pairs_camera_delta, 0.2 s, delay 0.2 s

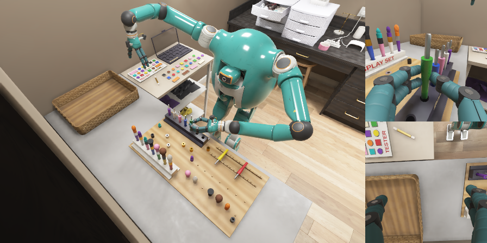R -262 -357 1149, 2 64 76, 74 50 -45, 126, tips 0 -75 146, 12 74 147, -12 74 147. L 55 13 1105, -95 -8 29, 25 -74 62, 9, tips 0 13 145, 12 -14 147, -12 -13 146. Base. Camera 955, -2 -64 -76

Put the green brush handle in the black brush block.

R: position x=+0 y=+0 z=+0 index index_x=+0 index_y=+0 index_z=+0 middle middle_x=+0 middle_y=+0 middle_z=+0 | L: position x=+1 y=+17 z=+20 rotation rx=+0.0 ry=+0.0 rz=-0.1 grip=-9 thumb thumb_x=+0 thumb_y=-20 thumb_z=-10 index index_x=+0 index_y=+18 index_z=-8 middle middle_x=+0 middle_y=+15 middle_z=-6 | base forward=+0 left=+0 turn_left=+0.0
